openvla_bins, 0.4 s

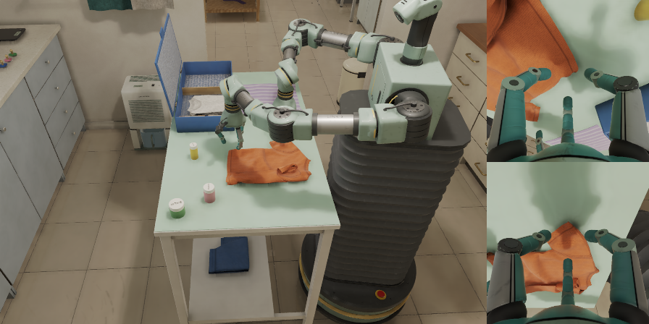R 160 -139 1590, 0 75 66, 89 30 -35, 60, tips 0 -38 147, 33 19 146, -33 19 147. L -37 -83 1526, 1 75 66, -100 -3 4, 59, tips 0 38 147, 32 -19 147, -33 -19 147. Base. Camera 1855, -1 -75 -66

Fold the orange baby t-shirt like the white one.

129 140 137 128 128 128 107 128 128 128 128 128 128 128 128 128 129 140 138 128 128 128 107 128 128 128 128 128 128 128 128 128 128 128 128
